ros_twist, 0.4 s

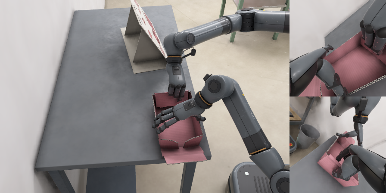R 598 -94 49, 12 13 -98, -23 97 10, 9, tips 17 28 124, 25 64 125, 6 44 75, -13 40 66. L 575 57 58, 1 0 -100, -97 -24 -1, 96, tips 17 35 108, 33 -141 96, 6 -152 98, -22 -142 98. Base. Camera 632 671 845, 9 -69 -72, -100 -9 -3

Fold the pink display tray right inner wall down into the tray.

right_twist: {linear: {x: 0.000, y: 0.000, z: 0.000}, angular: {x: 0.00, y: 0.00, z: 0.00}}
right_gripper: {position: 0.006}
right_thumb: {thumb_x: 0.000, thumb_y: 0.000, thumb_z: 0.000}
right_index: {index_x: -0.001, index_y: 0.002, index_z: -0.002}
right_middle: {middle_x: 0.000, middle_y: 0.000, middle_z: 0.000}
right_ring: {ring_x: 0.000, ring_y: 0.000, ring_z: 0.000}
left_twist: {linear: {x: 0.014, y: -0.004, z: 0.003}, angular: {x: -0.04, y: 0.14, z: -0.12}}
left_gripper: {position: 0.096}
left_thumb: {thumb_x: 0.000, thumb_y: 0.000, thumb_z: 0.000}
left_index: {index_x: 0.000, index_y: 0.007, index_z: 0.012}
left_middle: {middle_x: 0.000, middle_y: 0.010, middle_z: 0.021}
left_ring: {ring_x: -0.001, ring_y: 0.000, ring_z: 0.002}
cmd_vel: {linear: {x: 0.000, y: 0.000}, angular: {z: 0.000}}
